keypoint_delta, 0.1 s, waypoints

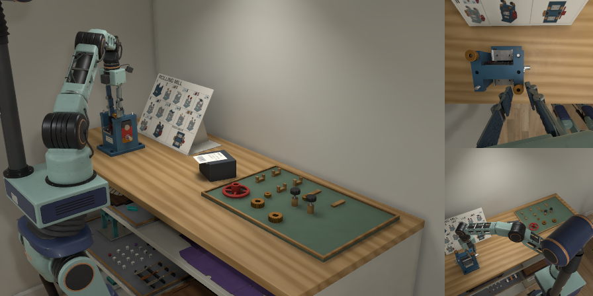R -453 638 2086, -1 100 0, 82 1 -58, 35. Base. Camera 830, 0 36 93, 100 1 0

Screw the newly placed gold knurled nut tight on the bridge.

R498501500503500502503500502 B500500500
